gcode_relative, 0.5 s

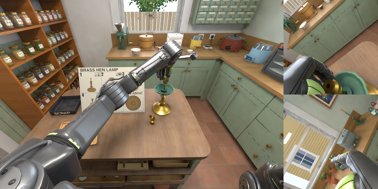R 408 -360 1356, 93 -36 10, -34 -93 -12, 96, tips 15 -12 123, 21 106 124, 4 106 125, -13 107 122, -28 104 102. L 682 179 1096, 0 1 -100, -89 -45 0, 23, tips 15 -25 124, 22 -64 126, 4 -62 126, -12 -57 122, -28 -59 109. Base. Head 27 38. Camera 102 40 1438, 70 36 -61, 45 -89 0

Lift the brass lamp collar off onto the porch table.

T1 G91 G1 X-0.2 Y-0.7 Z-0.1
T2 G91 G1 X-35.3 Y-85.7 Z-9.2 A-0.1 B0.0 C-5.3 S8.4
